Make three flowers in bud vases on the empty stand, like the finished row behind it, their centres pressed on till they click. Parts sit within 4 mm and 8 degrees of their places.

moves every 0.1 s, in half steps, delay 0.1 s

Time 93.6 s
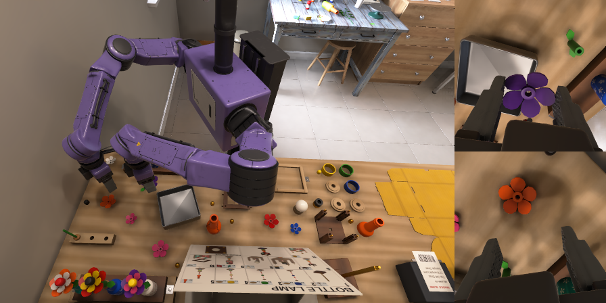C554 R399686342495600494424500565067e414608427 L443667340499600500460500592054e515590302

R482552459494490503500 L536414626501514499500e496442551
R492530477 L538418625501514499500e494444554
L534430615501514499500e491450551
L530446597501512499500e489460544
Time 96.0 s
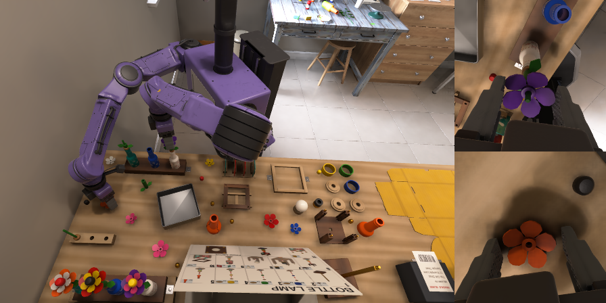C554 R395705335494599491421500561067e418625417 L455659374500600500471500596054e509576317

hold
R500500500501500501486 L500502500500500500511
hold
L500500500
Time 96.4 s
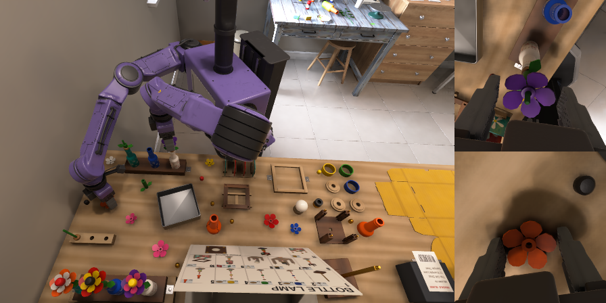C554 R395706335493599492421500561054e418626417 L455660374500600500471500596065e509576317

R500500500500500500500
R500498500 L500496500
R500486500 L500476500
R501470504500502500500 L499456496
R507442521500510500500e480450528 L485448473500496500500
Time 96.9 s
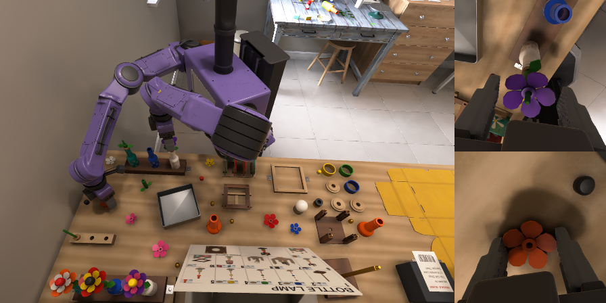C554 R395705335493599492421500561054e418626417 L455659374500600500471500596065e509576317

R515418541500520500500 L468454444500492500487
R523394561500528500500 L449478416500488500500e512524469
R527380574500536500500 L438506396500486500500e501536460
R530370582501540499500 L437542392500486500500
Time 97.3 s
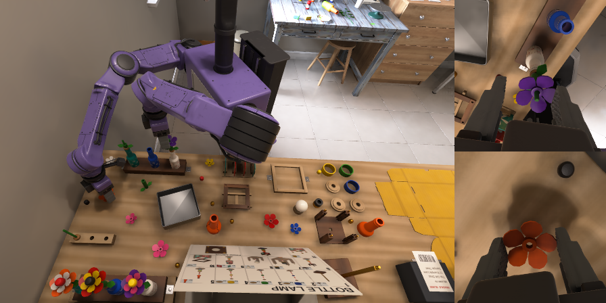C554 R396695339492599492426500567054e415616422 L451652368500600500468500595052e513576315

R531366587501542499500 L439568394500486500500
R533364588501542499500e510386588 L442588400500488500500
R534366590501542499500 L443596404499488501500
R535372594501544499500 L443600404499488501500
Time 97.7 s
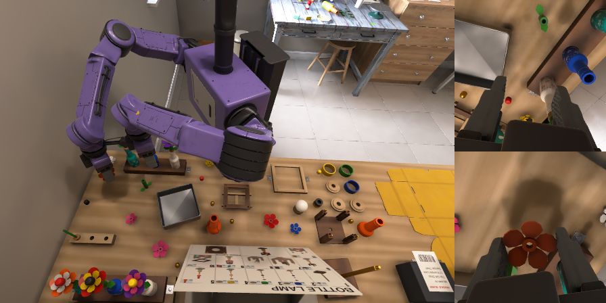C554 R400678349491599493439500579054e414597435 L443658354500600501462499593052e510583309

R535382597501546499500 L445600403499488501500e461558471
R533410591501544499500 L446602404499488501500e459560473
R529442578501538499500 L446602404499488501500e459562475
R520472553501526499500 L445602406499488501500e456560481
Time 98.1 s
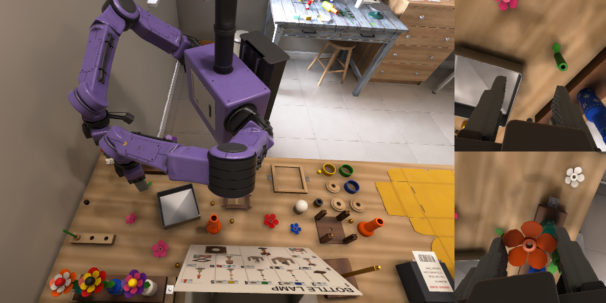C554 R406658365489599495461500592054e418582449 L433674338500600501456500590052e505591304

R509488530 L446600407499488501500e459560484
R504496513 L450588417499490501500e461556488
L461574432499492501500
L474550456499494501500
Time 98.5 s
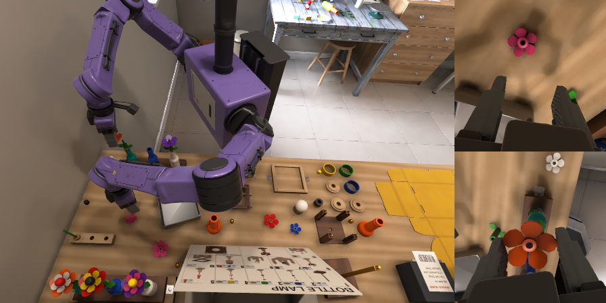C554 R408654371489599497471500596054e421578454 L426687326500600500451500587052e498600302

hold
hold
hold
L499500499
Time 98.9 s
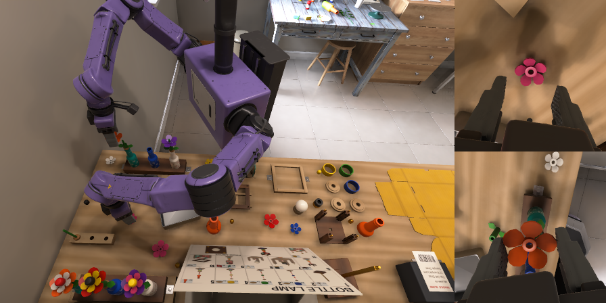C554 R408654372490599497471500596054e421578454 L422695319500600500448500586052e496604301

hold
R503502503
R515506513
R527512524 L500500500
R527516524 L500506500
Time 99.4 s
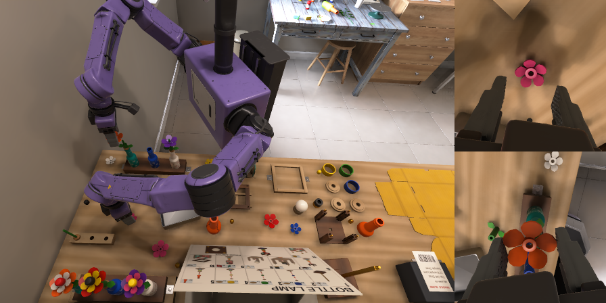C554 R409655372490599497471500596054e421577454 L422695318500600500448500586052e496604301

R520518517 L499514499
R508518509 L497524497
R501518501e492508500 L496530496
R500518500 L496532496500498500500
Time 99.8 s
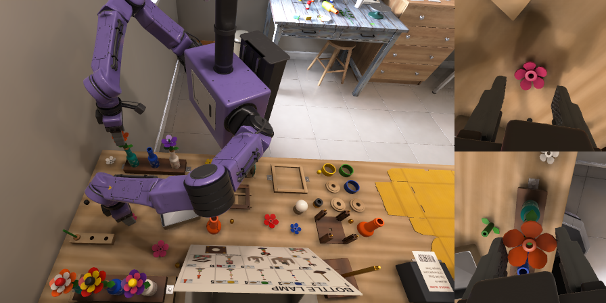C554 R412657375489599497471500596054e422576456 L422697318500600500448500586052e495605301

R500520500 L497532497
R501526501 L499530499
R501534501 L499530501500500500500
R500534500 L499526501
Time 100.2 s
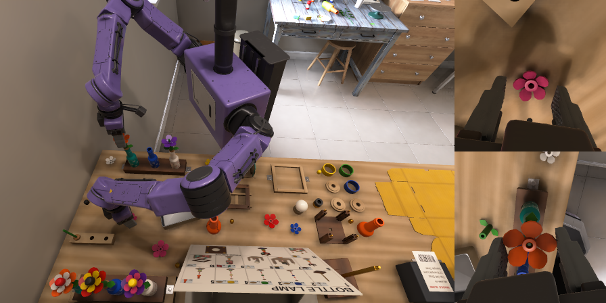C554 R412660375490599497471500596054e420578456 L421702318500600500448500585052e493607301

R500528500 L500518500
R500518500
hold
hold
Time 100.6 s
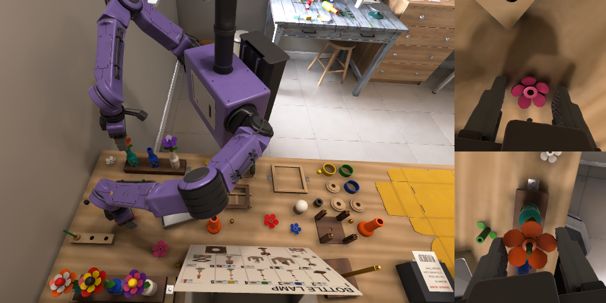C554 R412665375490599497471500596054e420579455 L421705318500600500448500585052e492608301

R500500500500500500511 L500500500500500500486
R500500500
hold
hold
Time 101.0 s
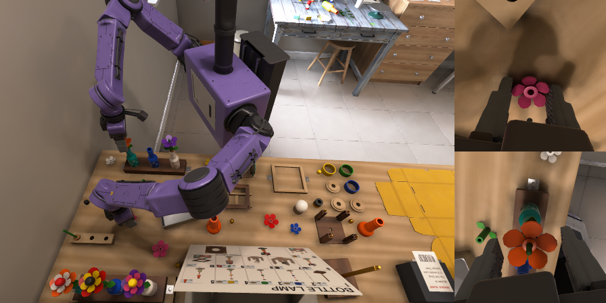C554 R412665375490599497471500596065e420579454 L421705318500600500448500585040e492608301

R500496500 L501498501
R500478500 L501488501
R496458501499498499500e501494516 L503472503e511490497
R473448507500488497500e488504525 L512450521500502500500e520476497
R446450513503474494487 L525430543500506500500e530464499
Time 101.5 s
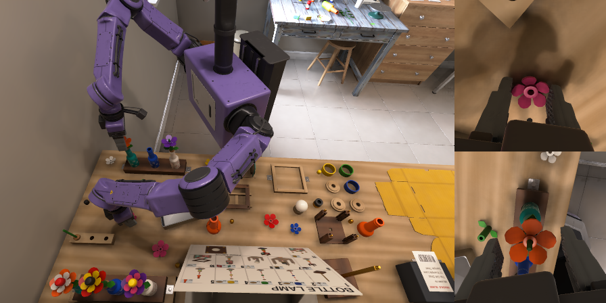C554 R412661375490599497471500596065e420578455 L421703318500600500448500585040e492607301

R418468519504462490500 L537414564500510500500
R402492523506454489500 L546404578500512500500
R398530524504452490500 L550398586500512500500
R403568524506456492500e442572509 L554396587501512499500e544438516
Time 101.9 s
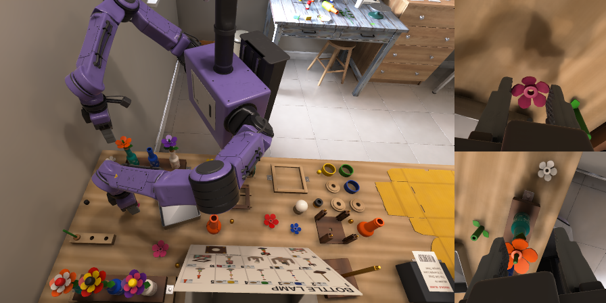C554 R401657377495600497454500589052e415582460 L426690327499600500452500588040e498601301

R425606520504466493500e446576499 L555394589500512497500e541442519
R445632515504476496500e452578491 L557394590500512497500
R462648509501482499500e459576484 L555394591500512497500
R472652508501486499500e464576480 L555394591501512499500
